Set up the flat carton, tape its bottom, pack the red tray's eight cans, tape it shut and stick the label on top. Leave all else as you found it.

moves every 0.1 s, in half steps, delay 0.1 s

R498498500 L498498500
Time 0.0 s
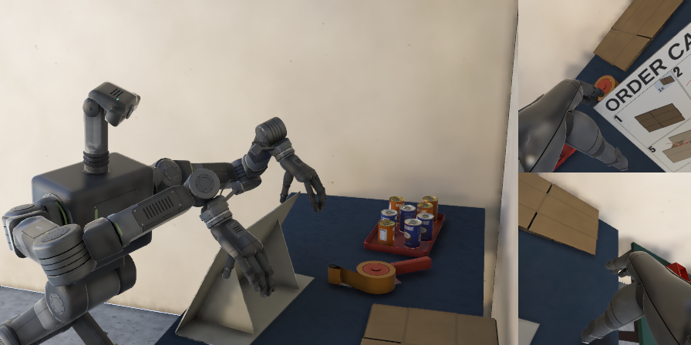C517 R489651543500600500581500441096t515488623i521606624m504606625r487607622l472604602e402622519 L523651659500600500419500559096t515512623i521394624m504394625r487393622l472396602e481651730

R496494500 L496494500
R496482500e497482504 L496482500e495480505
R496468500500500498500e493464507 L494468501500500498500e491462509
R494456501e489450511 L494456501e489448511
R494452501e492448513 L494452501e493446507
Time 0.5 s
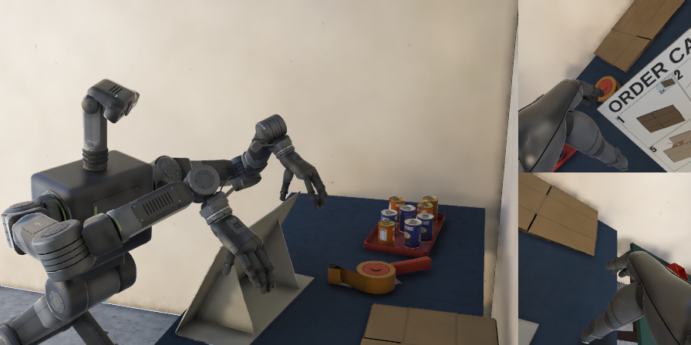C517 R489648543500600500581500441096t515488623i521606624m504606625r487607622l472604602e401618519 L523648659500600500419500559096t515512623i521394624m504394625r487393622l472396602e481647731

R496440500e492440515 L498440500e498444500
R498446500e494444515 L500444498e498450498
R498450498e494446515 L498450498e498454498
R498458498e493452513 L498456498e496458498
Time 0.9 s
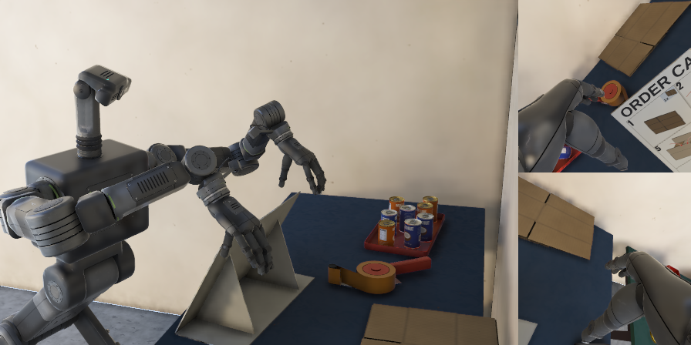C517 R489637544500600500581499441096t515488623i521606624m504606625r487607622l472604602e399607522 L523638659500600500419500559096t515512623i521394624m504394625r487393622l472396602e480636732

R498456498e493450513 L498454498e496458498
R498454500e493450513 L498454498e494456501
R498448500e495446513 L498448498e496452498
R498450500e495446513 L498448498e496452498
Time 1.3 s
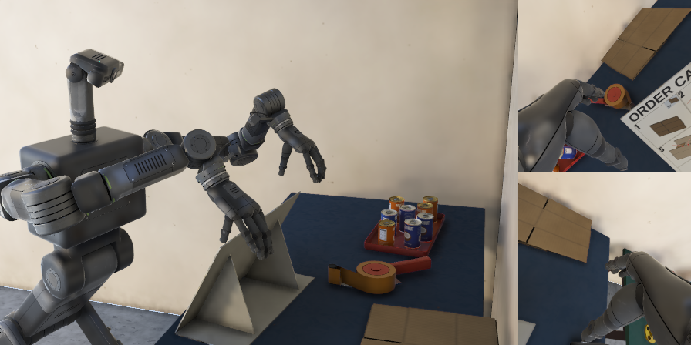C517 R489629544500600500581500441096t515488623i521606624m504606625r487607622l472604602e398597524 L523629659500600500419500559096t515512623i521394624m504394625r487393622l472396602e479627731

R498452498e495446511 L498450500e496452498
R498452498e495446511 L498450500e496452500
R498456498e497452508 L498456498e496456500
R498454498e497452508 L498454498e498456498
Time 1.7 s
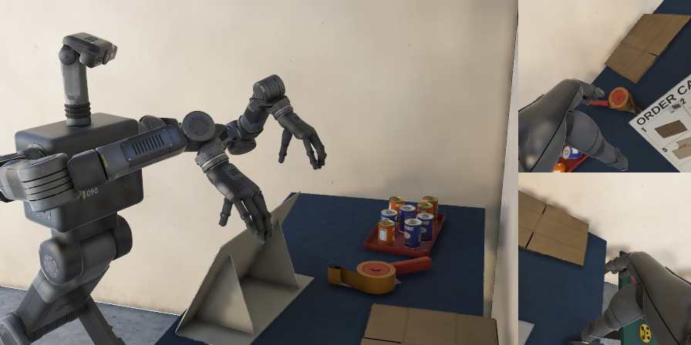C517 R489619544500600500581500441096t515488623i521606624m504606625r487607622l472604602e397586527 L523619659500600500419500559096t515512623i521394624m504394625r487393622l472396602e479618731

R496458498e497454506 L498456498e498458500
R496460498e499458506 L498458498e498460500
R496464498e501462506 L496462498e498462500
R498462500500500500500e501460506 L496460498500500500500e498464498
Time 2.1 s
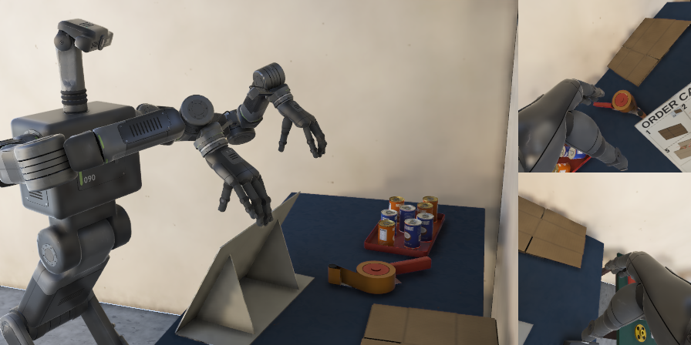C517 R489611543500600500581500441096t515488623i521606624m504606625r487607622l472604602e396577528 L523611659500600500419500559096t515512623i521394624m504394625r487393622l472396602e478609731

R498460500e501456506 L498458500e498460500
R498462500e500458504 L498462500e496460502
R498472498e500464502 L498472498e493460507
R496484498e500476500 L496482498e495474505
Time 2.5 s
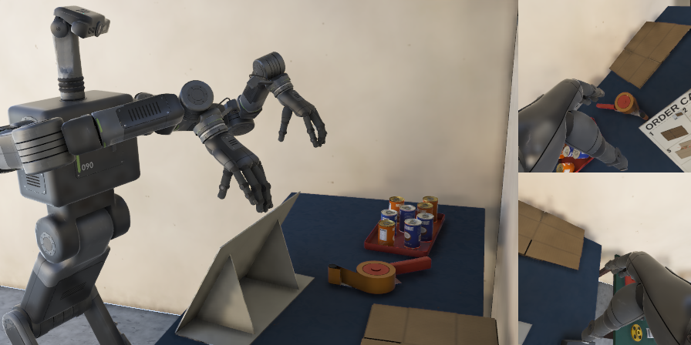C517 R489604543500600500581500441096t515488623i521606624m504606625r487607622l472604602e396569529 L524604659500600500419500559096t515512623i521394624m504394625r487393622l472396602e478602731

R496494498 Le496488504
hold
hold
hold
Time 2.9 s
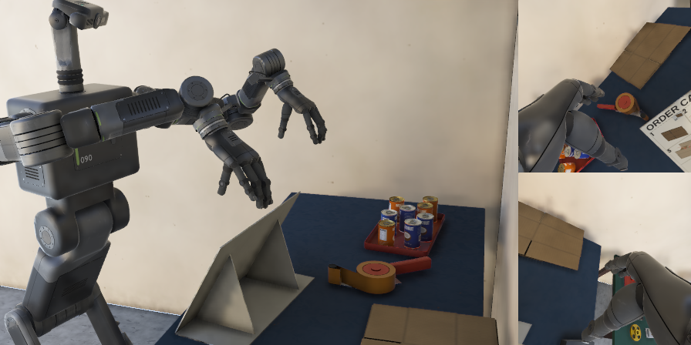C517 R489603543500600500581500441096t515488623i521606624m504606625r487607622l472604602e395566528 L523602659500600500419500559096t515512623i521394624m504394625r487393622l472396602e477598732

hold
E498502
E481518
E452547
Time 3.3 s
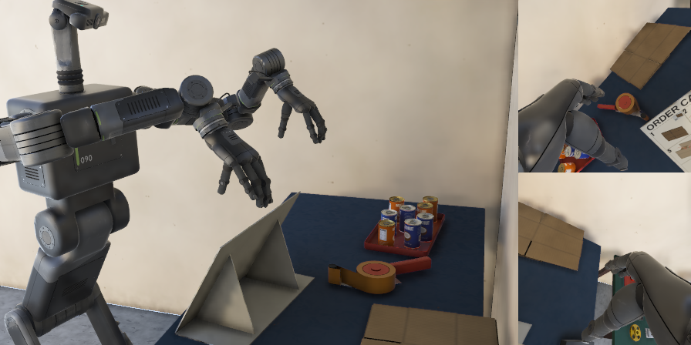C517 R489602543500600500581500441096t515488623i521606624m504606625r487607622l472604602e395566528 L523602659500600500419500559096t515512623i521394624m504394625r487393622l472396602e477598732

E420577
E402595
E404593
E429569
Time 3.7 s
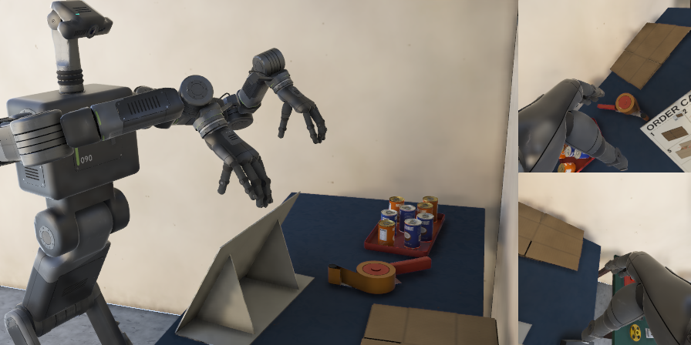C517 R489602543500600500581500441096t515488623i521606624m504606625r487607622l472604602e395566528 L523602659500600500419500559096t515512623i521394624m504394625r487393622l472396602e477598732

hold
hold
hold
hold
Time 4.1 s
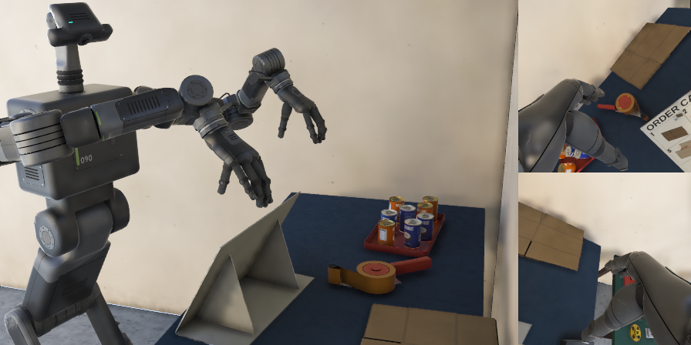C517 R489602543500600500581500441096t515488623i521606624m504606625r487607622l472604602e395566528 L523602659500600500419500559096t515512623i521394624m504394625r487393622l472396602e477598732

hold
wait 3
R498500504504500499500
R499504513512502499500
R498508521519502499500
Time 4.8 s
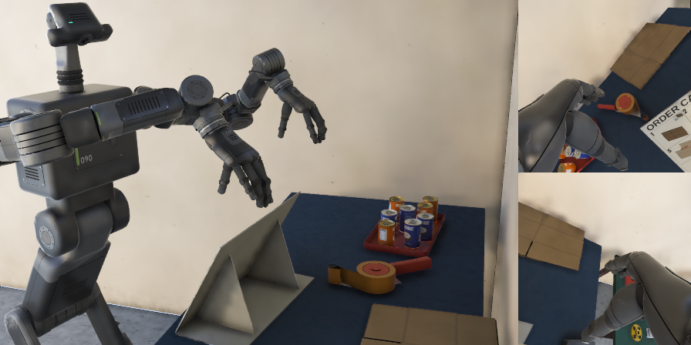C517 R489602544500600502581501441096t515488623i521606624m504606625r487607622l472604602e395566528 L523602659500600500419500559096t515512623i521394624m504394625r487393622l472396602e477598732

R499512533526504498500e499506498
R499514540534504495500e496510495
R499512550542506497500e499518496
R498512558549510496500e498524494
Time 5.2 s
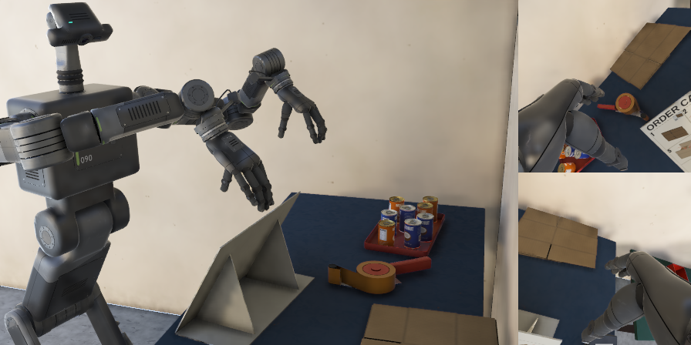C517 R490605552502598520579511440096t515488623i521606624m504606625r487607622l472604602e395567528 L523602659500600500419500559096t515512623i521394624m504394625r487393622l472396602e477598732

R500506564558512498500e498524494
R499500570564514500500e498528494
R500490574573518501500e498530494
R498482576578520502500e494530492
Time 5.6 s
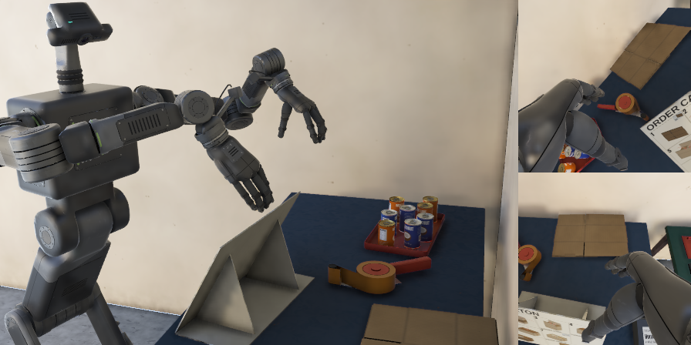C517 R491606566506582557574534442096t515488623i521606624m504606625r487607622l472604602e395572527 L523602659500600500419500559096t515512623i521394624m504394625r487393622l472396602e477598732

R499468573584524506500e494534492
R498454566590526511500e494536492
R501442556596528517500e492540493
R503432542602530522500e490544493
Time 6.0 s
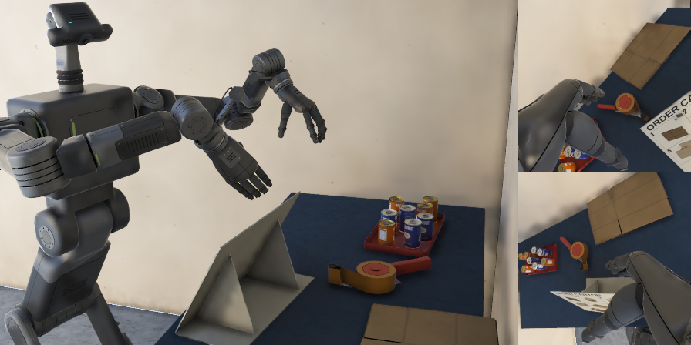C517 R491598582516538591563567461096t515488623i521606624m504606625r487607622l472604602e393579525 L523602659500600500419500559096t515512623i521394624m504394625r487393622l472396602e477598732

R506420525608530526500e487542492
R507418502610530532500e484544492
R510416480613528536500e486548495
R512418459617526541500e485550496
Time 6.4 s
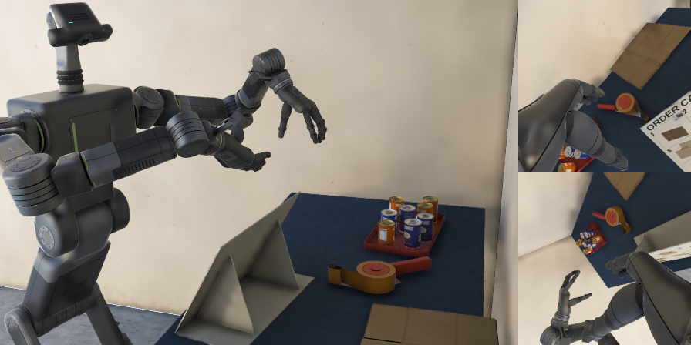C517 R494580586536473589543590510096t515488623i521606624m504606625r487607622l472604602e391587523 L523602659500600500419500559096t515512623i521394624m504394625r487393622l472396602e477598732

R516418437622528545500e477540492
R515424415626530551500e469534488
R513440399630528556500e466532488
R509466390632524559500e466528488
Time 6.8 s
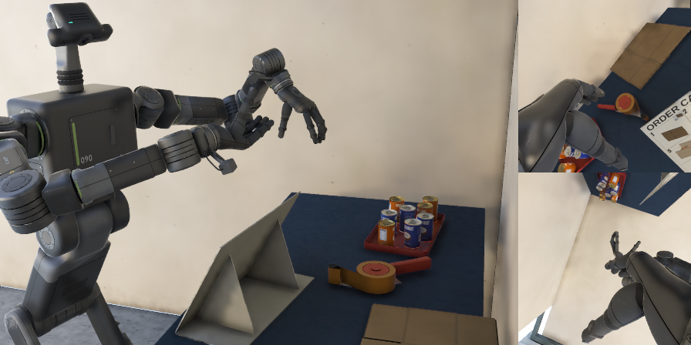C517 R499563570566434536525564572096t515488623i521606624m504606625r487607622l472604602e386595522 L523602659500600500419500559096t515512623i521394624m504394625r487393622l472396602e477598732

R505494385634520561500e465528489
R501522386635516563500e462526488
R495548398634512561500
R488568415631510561500
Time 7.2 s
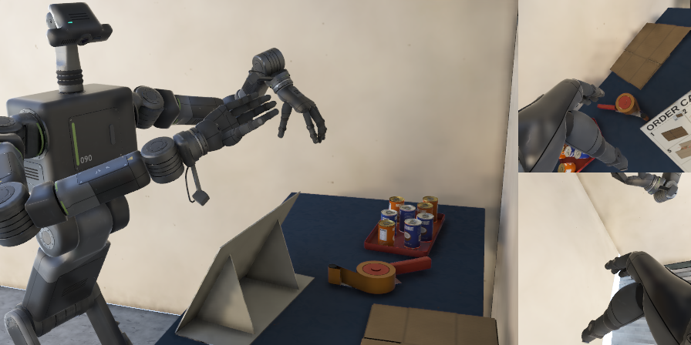C517 R502565546590465475524492597096t515488623i521606624m504606625r487607622l472604602e379600519 L523602659500600500419500559096t515512623i521394624m504394625r487393622l472396602e477598732

R479584434629508562500
R471592450622510559500e465518493
R458584449602516555500e464520494
R447570437575524549500
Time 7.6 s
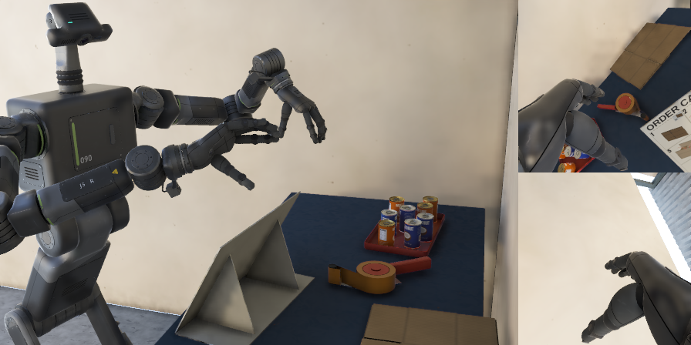C517 R498584532589532467546434559096t515488623i521606624m504606625r487607622l472604602e371603517 L523602659500600500419500559096t515512623i521394624m504394625r487393622l472396602e477598732

R434556429553528546500e456504490
R427552437542528544500e456500490
R422552450539524543500e460500492
R421548463536520543500e461502494 L497498500
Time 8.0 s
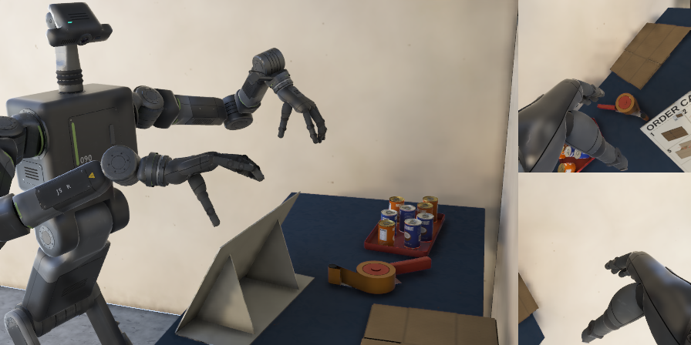C517 R484598520567569472575438523096t515488623i521606624m504606625r487607622l472604602e363605515 L523602659500600500419500559096t515512623i521394624m504394625r487393622l472396602e477598732

R422542475531516539500e464498494
R422536485529514536500e466496495
R424532491526512536500e469496495
R429526495522510531500e473496497
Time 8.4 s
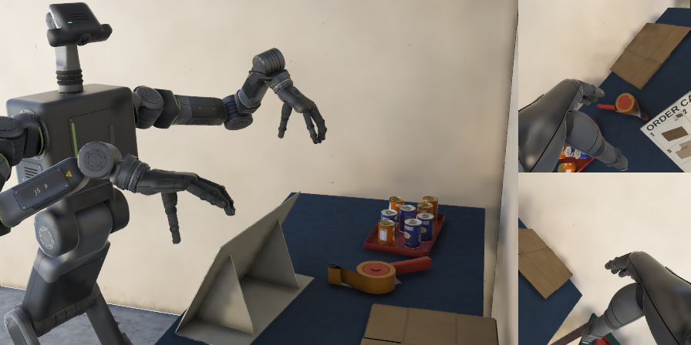C517 R468607516543589483590456502096t515488623i521606624m504606625r487607622l472604602e355605514 L523602659500600500419500559096t515512623i521394624m504394625r487393622l472396602e477598732

R434522498520508527500e476496498
R442516502516506523500e479496498
R451512504513506521500e484498499
R460508502510504517500
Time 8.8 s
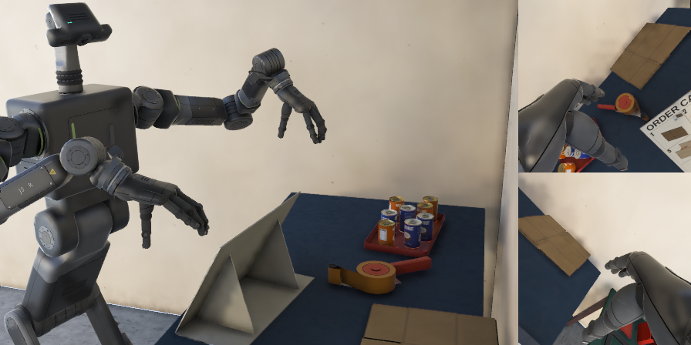C517 R455612516526596494596474493096t515488623i521606624m504606625r487607622l472604602e349605514 L523602659500600500419500559096t515512623i521394624m504394625r487393622l472396602e477599732

R470506502508502514500
R477504502506502508500
R487502502504500505500
R493500500501500502500
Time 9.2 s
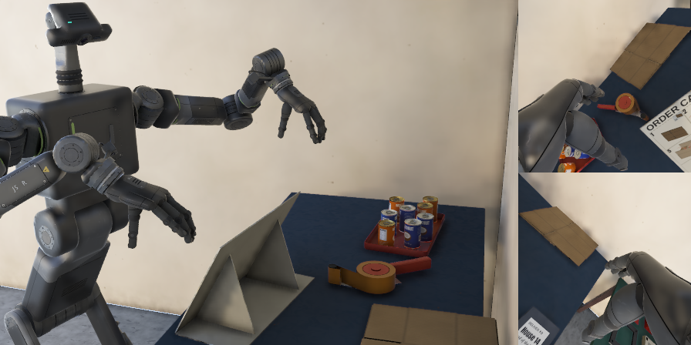C517 R450614517518598498598482489096t515488623i521606624m504606625r487607622l472604602e347604514 L523602659500600500419500559096t515512623i521394624m504394625r487393622l472396602e477598732

hold
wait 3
R497496500
hold
hold
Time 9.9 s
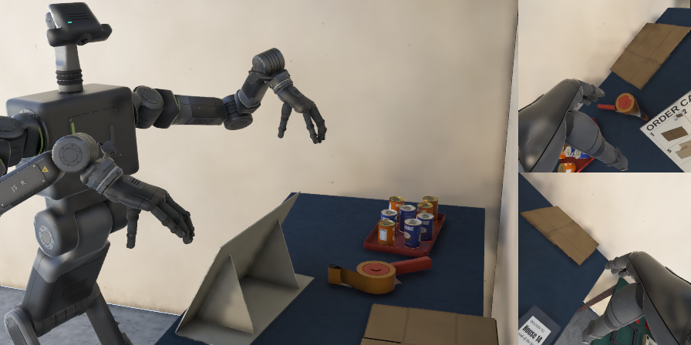C517 R449614517517598498598483490096t515488623i521606624m504606625r487607622l472604602e347604513 L523602659500600500419500559096t515512623i521394624m504394625r487393622l472396602e477598732

hold
Lt502499500i500499499
Lt527482502i501494497m500494499r500498500
Lt554452492i503477488m500480496r499489496l498497498
Lt555425473i504470481m500467488r497476488l495493495
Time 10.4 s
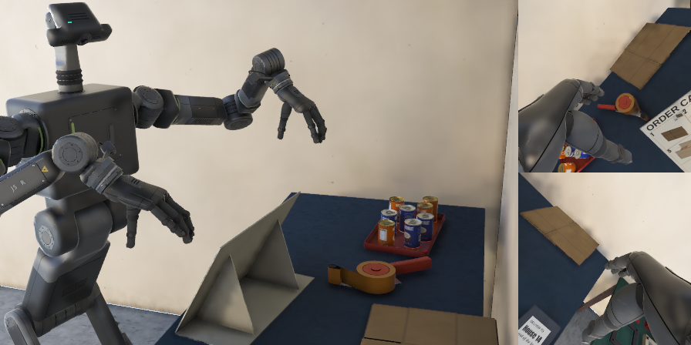C517 R449613517517598498598483490096t515488623i521606624m504606625r487607622l472604602e347604513 L523602659500600500419500559096t533502625i522390622m504390625r487391621l472395602e477598732

Lt523413456i504474480m500467484r496474484l491486489
Lt487430460m501479486r496475481l491485486
Lm501490491l493489489
Li501496495m500493492r499493493
